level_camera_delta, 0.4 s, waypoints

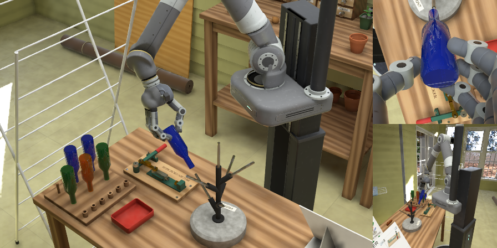R -86 1087 1501, 33 89 -30, -86 16 -49, 40, tips 0 -27 174, 30 24 177, 0 36 179, -30 16 174. Base. Camera 1388, -2 58 82, 100 3 0

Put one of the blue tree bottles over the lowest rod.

R506506495500500499485t500524491i500488496m500472491r500499499 B500500500
